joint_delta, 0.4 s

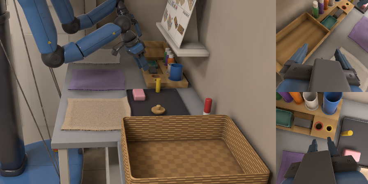R joints -19 7 110 -3 -90 -6, 541 -70 89, 45 10 -89, 39 -92 9, 36. L joints 33 14 101 45 -109 -73, 520 323 126, 36 -56 -74, -84 -54 0, 94. Torso joints 649. Base. Camera 361 -1495 624, 10 90 -42, 99 -9 4

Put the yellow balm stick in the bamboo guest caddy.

R561450534481568599500 L500500500500500500500 B500500500
